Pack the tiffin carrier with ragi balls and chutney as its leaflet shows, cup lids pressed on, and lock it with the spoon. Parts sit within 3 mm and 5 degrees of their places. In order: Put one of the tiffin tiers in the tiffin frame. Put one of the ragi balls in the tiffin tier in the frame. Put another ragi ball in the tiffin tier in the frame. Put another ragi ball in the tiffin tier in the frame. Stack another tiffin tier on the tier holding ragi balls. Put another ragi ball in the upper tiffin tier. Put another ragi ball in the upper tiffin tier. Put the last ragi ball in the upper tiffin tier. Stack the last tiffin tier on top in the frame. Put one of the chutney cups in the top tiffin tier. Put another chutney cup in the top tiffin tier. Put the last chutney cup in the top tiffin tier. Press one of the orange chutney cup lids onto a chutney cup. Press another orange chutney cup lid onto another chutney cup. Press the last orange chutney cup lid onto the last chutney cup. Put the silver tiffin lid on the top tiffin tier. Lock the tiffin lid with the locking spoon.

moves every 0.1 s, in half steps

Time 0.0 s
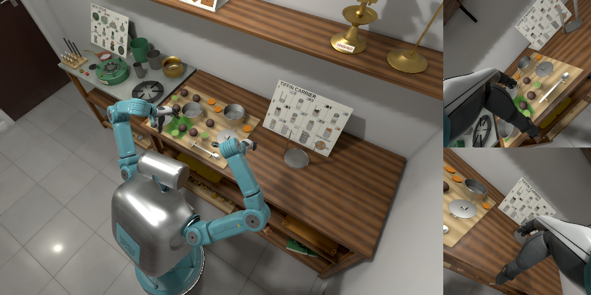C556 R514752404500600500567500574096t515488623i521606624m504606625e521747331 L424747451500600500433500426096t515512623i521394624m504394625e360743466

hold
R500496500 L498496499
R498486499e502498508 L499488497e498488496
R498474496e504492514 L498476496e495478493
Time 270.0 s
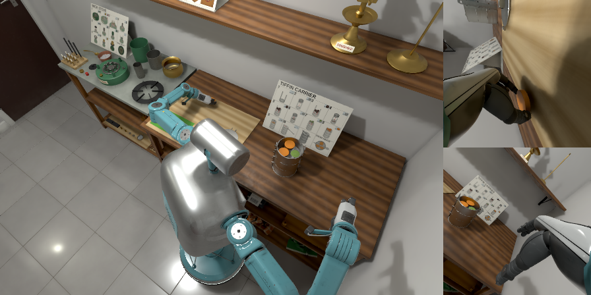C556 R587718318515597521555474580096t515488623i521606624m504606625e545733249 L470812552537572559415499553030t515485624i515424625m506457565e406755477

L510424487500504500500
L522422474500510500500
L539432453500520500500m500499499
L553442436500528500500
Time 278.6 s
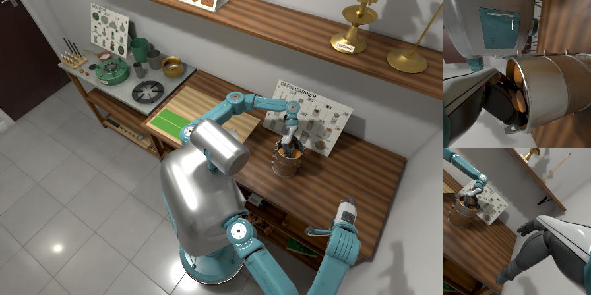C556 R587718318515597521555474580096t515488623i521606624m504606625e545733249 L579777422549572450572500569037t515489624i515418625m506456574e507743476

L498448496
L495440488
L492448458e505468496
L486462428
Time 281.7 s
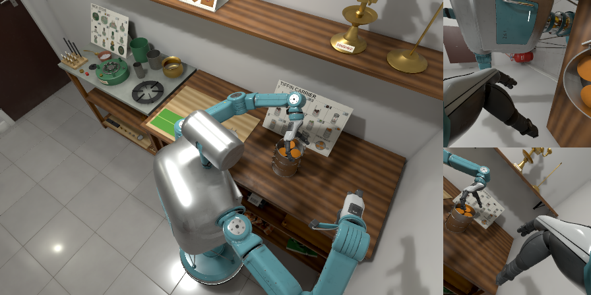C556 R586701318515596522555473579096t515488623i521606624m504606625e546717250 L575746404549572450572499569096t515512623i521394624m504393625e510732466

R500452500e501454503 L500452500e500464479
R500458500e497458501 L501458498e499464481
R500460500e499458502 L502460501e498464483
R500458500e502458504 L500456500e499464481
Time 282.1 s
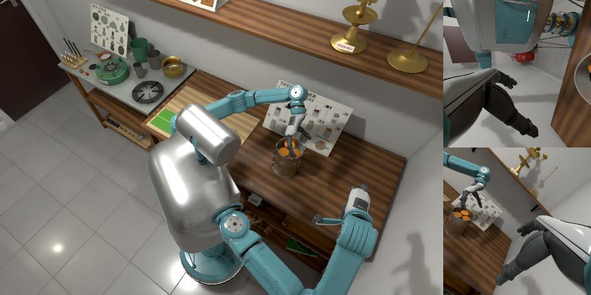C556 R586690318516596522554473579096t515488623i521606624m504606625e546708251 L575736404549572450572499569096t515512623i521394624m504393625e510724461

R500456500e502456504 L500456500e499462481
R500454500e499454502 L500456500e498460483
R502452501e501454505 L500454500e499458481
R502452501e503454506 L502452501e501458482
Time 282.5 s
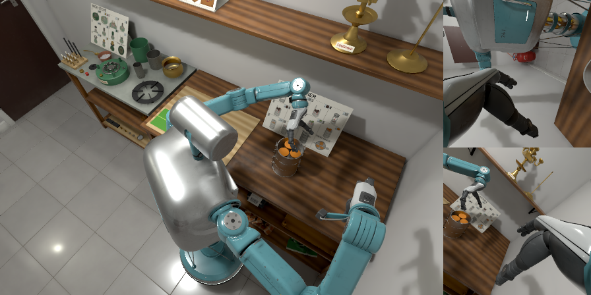C556 R586681318516596522554473579096t515488623i521606624m504606625e547699252 L575726404549572450572499569096t515512623i521394624m504393625e509716458

R502456501e501458505 L500456500e501460482
R500458500e501458503 L500458500e500460484
R500456500e503458506 L500456500e501458482
R500456500e503456506 L501456498e501458482
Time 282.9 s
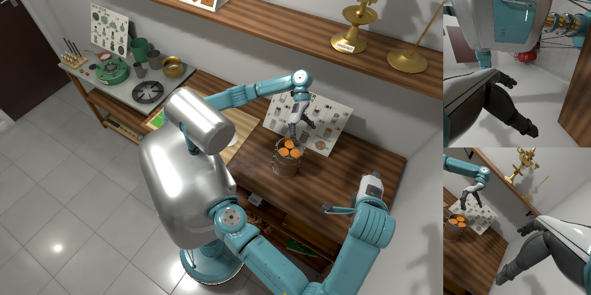C556 R586671318516596522554473579096t515488623i521606624m504606625e547690253 L575716404549572450572499569096t515512623i521394624m504393625e509708454

R502458501499500502500e501458503 L502458501e501460482
R502466501e497458498 L502464501e500464484
R502474501e497470498 L500476500499500502500e500474484
R502486501 L500486500e500490488
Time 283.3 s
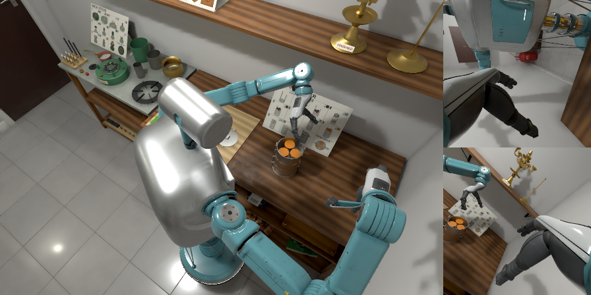C556 R587664318515597521555474580096t515488623i521606624m504606625e547682253 L575709404548572450572499569096t515512623i521394624m504393625e509700451

Le503500490
L502500501
hold
hold
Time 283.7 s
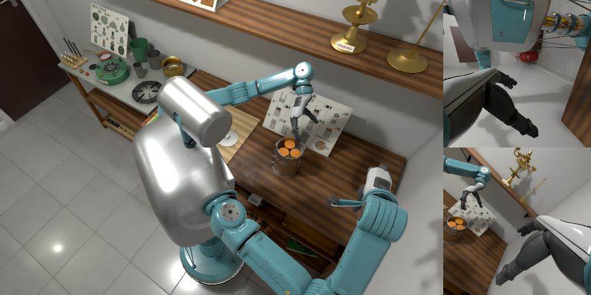C556 R587664318515597521555474580096t515488623i521606624m504606625e547682253 L575709404548572450572500569096t515512623i521394624m504393625e509701449

R498498499
hold
L496502502502498501500t500491502i500503501m500504500
L482518515503488506500t500486501i500509501m500509500
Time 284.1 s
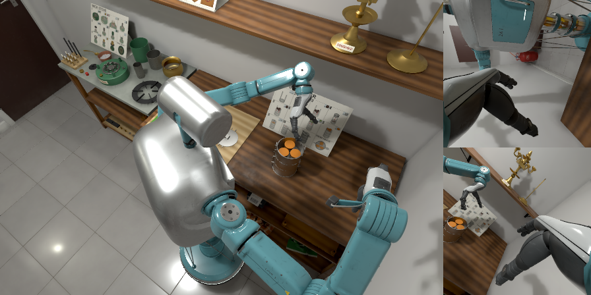C556 R587663318515597521555474580096t515488623i521606624m504606625e547682253 L575709405548573451571500570096t515508624i521396625m504395625e509701450

L467538529505480512500t500484501i500511501m500512500e462542545
L455550539505474515500t500487500i500512500m500512500
L450556543506470517500t500488500i500511500m500512500
L447558543505468519500t500487500i500511500m500512500
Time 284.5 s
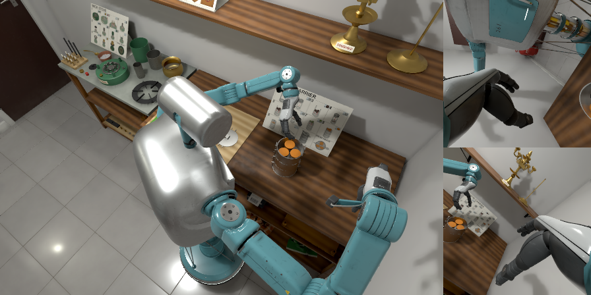C556 R587663318515597521555474580096t515488623i521606624m504606625e548682253 L565720414548580464556503583065t515491624i521412626m504410625e499711460

L447560543505468519500t500488500i501511500m500512500
L447560543505468519500t500496500i501511500m500512500
L448560546504470521500t500498500i500505500m500505500
L448560546504470521500t500498500i500505500m500505500
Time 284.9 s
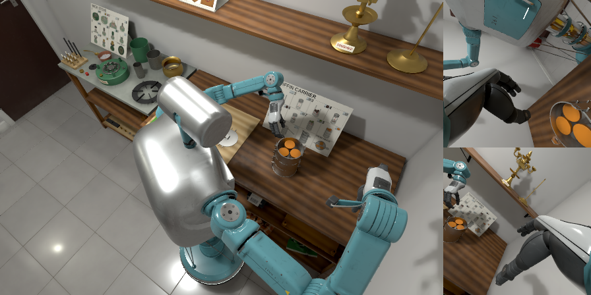C556 R587663318515597522555474580096t515488623i521606624m504606625e548682253 L554733424543588478534506594046t515483624i521422626m504422625e485720468

L449560544504468521500i500503500m500503500
L449560544504468521500m500502500
L448560546502468520500t501490498i500508498m500504499
L450562547502468520500t500498500i500503500m500501500
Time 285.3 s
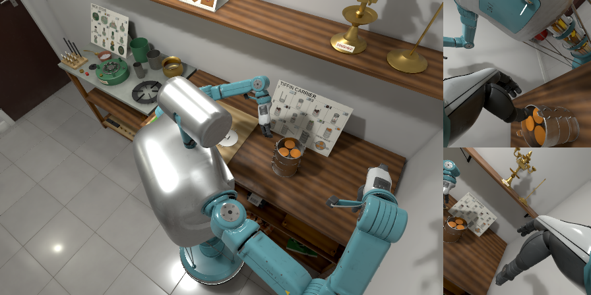C556 R587663318515597522555474580096t515488623i521606624m504606625e548682253 L543746434534594490510507599035t515477624i521429625m504426625e470726474

L450562547502468520500t500501500i500499500
L448562546501470519500
L448560546498470520500
L449560549498468520500
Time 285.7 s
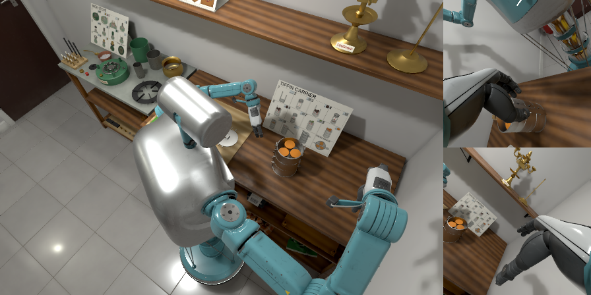C556 R587663318515597522555474580096t515488623i521606624m504606625e548682253 L532759444522598496486507599040t515480624i521426625m504426625e455728478

L449562549498468520500
L449562549498468520500
L450562547496468519500
L451562548493468519500
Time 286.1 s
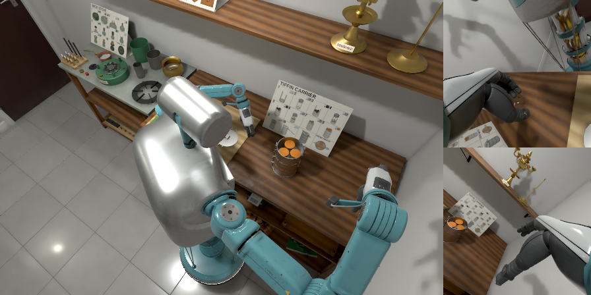C556 R587663318515597522555474580096t515488623i521606624m504606625e548682253 L520773454508600497463506593040t515480624i521426625m504426625e441727479

L450560550492468518500
L449560549492468518500
L449562549492468518500
L449562549490468517500
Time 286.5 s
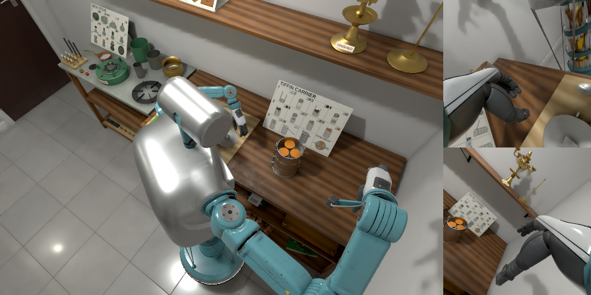C556 R587663318515597522555474580096t515488623i521606624m504606625e548682253 L511784463498600492444505583040t515480624i521426625m504426625e432726479

L450560550491468516500e473494498
L450562550493468517500
L450560547492470518500
L454554543491472516500
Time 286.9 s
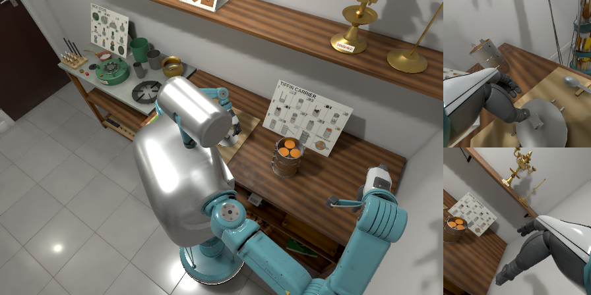C556 R587663318515597521555474580096t515488623i521606624m504606625e547682253 L498798474487598482424502565040t515480624i521426625m504426625e428726478

L463544536493478512500
L479526520498486508500
hold
hold
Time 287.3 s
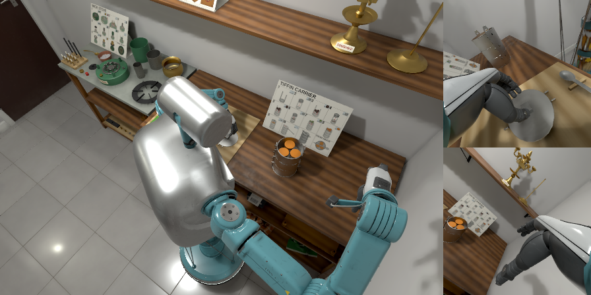C556 R587663318515597521555474580096t515488623i521606624m504606625e547682253 L494803478484596479419500558040t515480624i521426625m504426625e427727477

hold
hold
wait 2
L500522500
L503544499498500499500
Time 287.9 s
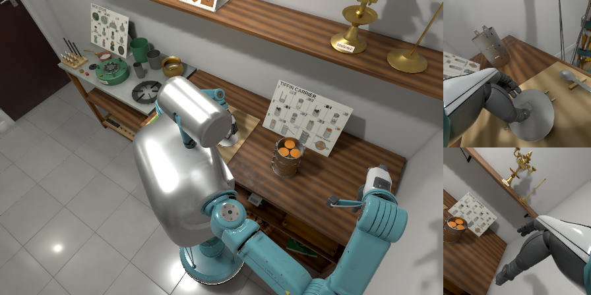C556 R587663318515597521555474580096t515488623i521606624m504606625e548682253 L495804478484597479419499558040t515480624i521426625m504426625e427728476

L503552499
L500544500
L498524499
L498508499
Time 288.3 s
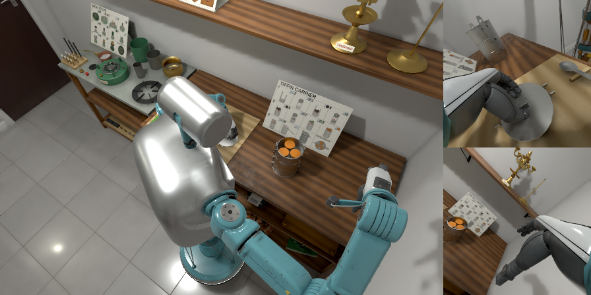C556 R587663318515597521555474580096t515488623i521606624m504606625e548682253 L495813478485596478419500558040t515480624i521426625m504426625e432733473

hold
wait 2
Lt500496500i500505500m500505500
hold
Lt500496500m500505500
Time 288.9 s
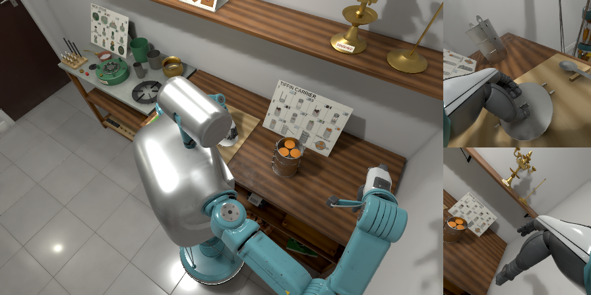C556 R587663318515597521555474580096t515488623i521606624m504606625e548682253 L495813478485596478419500558034t515478624i521429625m504429625e432733473

Lt500497500i500505500m500505500
Lt500497500i500505500m500505500
Lt500497500i500505500m500505500
Lt500497500i500505500m500505500
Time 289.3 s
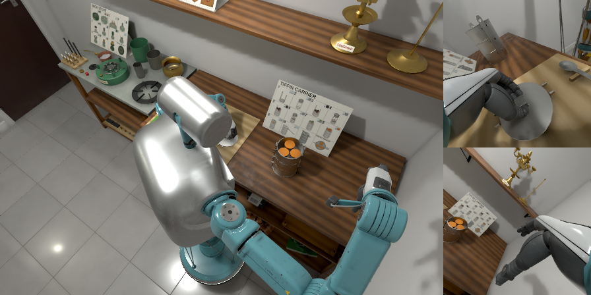C556 R587663318515597521555474580096t515488623i521606624m504606625e548682253 L495813478485596478419500558025t515475624i521435625m504435625e432733473

Lt500497500i500505500m500505500
Lt500496500i500505500m500502500
Lt500497499i500502499
Lt501490498i499506498m500503499
Lt501483495i499510496m500506497
